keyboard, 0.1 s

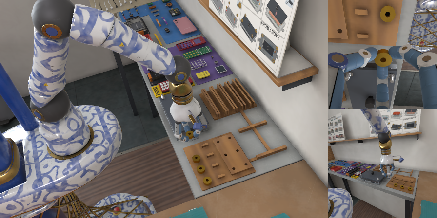R -48 769 700, 2 100 -1, -98 2 18, 20, tips 0 -17 146, 16 9 146, -15 9 146. Base. Camera 1695, -12 68 73, 99 17 0

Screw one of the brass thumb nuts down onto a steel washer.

> d5 r4 w8 q4 x15
